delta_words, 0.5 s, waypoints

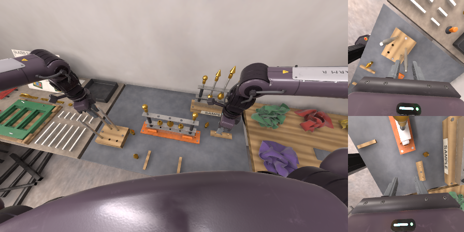R 224 499 265, 0 100 0, 38 0 92, 45. L -415 502 353, 0 100 0, -31 0 95, 34. Base. Camera 1580, 0 83 55, 100 0 0

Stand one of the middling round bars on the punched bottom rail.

R near 1 L down 9 tipaway 0 close 34 B500500500
